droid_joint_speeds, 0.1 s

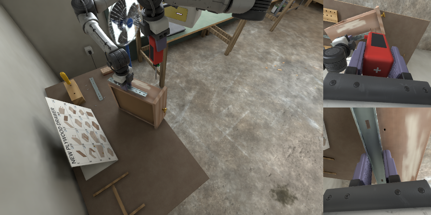R joints 84 18 -99 84 86 -76 -20, 556 -34 1073, 0 4 -100, -100 5 0, 25. L joints 114 27 -97 89 116 -103 32, 517 126 1362, -14 10 -99, 50 86 1, 42. Torso joints 500. Base. Camera 964 337 1700, -50 -19 -85, -43 90 5

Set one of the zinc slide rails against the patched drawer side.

[-0.05, -0.13, 0.02, -0.02, -0.04, 0.03, 0.12, 1.00, 0.00, 0.00, 0.00, 0.00, 0.00, -0.01, -0.01, 0.66, 0.000, 0.000, 0.000, 0.00]
